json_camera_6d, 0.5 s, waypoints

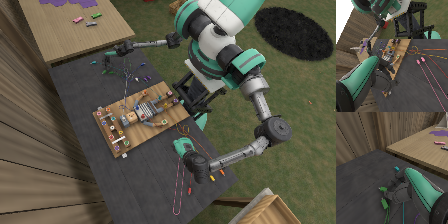R -428 -314 1137, -40 82 40, -86 -49 15, 9, tips 21 30 125, 21 63 126, 5 45 116, -9 33 67, -20 34 60. L 51 176 717, -32 44 84, 4 89 -46, 9, tips 21 -30 124, 21 -63 125, 5 -44 116, -9 -33 67, -20 -34 60. Base. Camera 928, 12 -46 -88
{"right": {"position": [-0.428, -0.314, 1.137], "rotation": [-0.320, 0.284, -0.904, -0.857, -0.494, 0.147], "gripper": 0.009, "thumb": [0.021, 0.030, 0.125], "index": [0.021, 0.063, 0.126], "middle": [0.005, 0.045, 0.116], "ring": [-0.009, 0.033, 0.067], "little": [-0.020, 0.034, 0.060]}, "left": {"position": [0.051, 0.176, 0.717], "rotation": [0.947, 0.115, 0.301, 0.038, 0.889, -0.456], "gripper": 0.009, "thumb": [0.021, -0.030, 0.124], "index": [0.021, -0.063, 0.125], "middle": [0.005, -0.044, 0.116], "ring": [-0.009, -0.033, 0.067], "little": [-0.020, -0.034, 0.060]}, "base": [0.000, 0.000, 0.000]}

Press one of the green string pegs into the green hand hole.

{"right": {"position": [-0.439, -0.291, 1.151], "rotation": [-0.310, 0.292, -0.905, -0.864, -0.484, 0.140], "gripper": 0.009, "thumb": [0.021, 0.030, 0.125], "index": [0.021, 0.063, 0.126], "middle": [0.005, 0.045, 0.117], "ring": [-0.009, 0.033, 0.067], "little": [-0.019, 0.034, 0.060]}, "left": {"position": [0.051, 0.176, 0.717], "rotation": [0.947, 0.114, 0.301, 0.037, 0.889, -0.456], "gripper": 0.010, "thumb": [0.022, -0.030, 0.124], "index": [0.021, -0.063, 0.125], "middle": [0.005, -0.044, 0.116], "ring": [-0.009, -0.033, 0.068], "little": [-0.019, -0.035, 0.060]}, "base": [0.000, 0.000, 0.000]}
